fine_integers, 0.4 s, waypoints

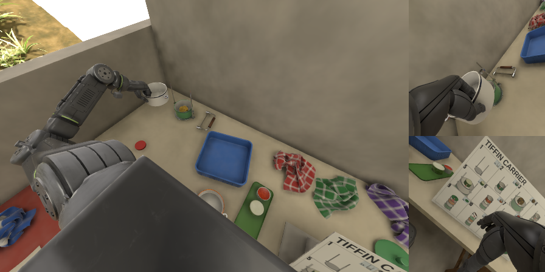R 59 -399 917, 0 0 -100, 100 0 0, 81, tips 13 -10 103, 18 89 104, 3 90 105, -11 90 102, -24 88 86. L 382 568 1033, 12 -2 -99, -95 29 -13, 0, tips 15 -33 104, 18 -44 106, 4 -40 104, -11 -39 102, -22 -42 92. Base. Head 35 55. Camera 109 42 1474, 47 33 -82, 57 -82 0
5878,-39928,91710,-22214,-22213,20,8060,1254,-1037,10329,1774,8901,10427,331,8964,10528,-1054,8992,10217,-2366,8785,8575,38226,56849,103326,-18186,24501,-1413,0,1491,-3296,10373,1767,-4436,10611,431,-4038,10391,-1062,-3888,10206,-2215,-4208,9188,0,0,0,6103,9601

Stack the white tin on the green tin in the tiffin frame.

5865,-39945,91704,-22212,-22210,13,8060,1252,-1034,10330,1776,8898,10428,330,8961,10529,-1056,8989,10218,-2367,8783,8577,45447,53096,106157,-18349,24406,-1238,0,1188,-7003,7872,1433,-1638,9007,369,-3533,10087,-935,-3414,9926,-2004,-3898,8985,11,1,0,5977,9603
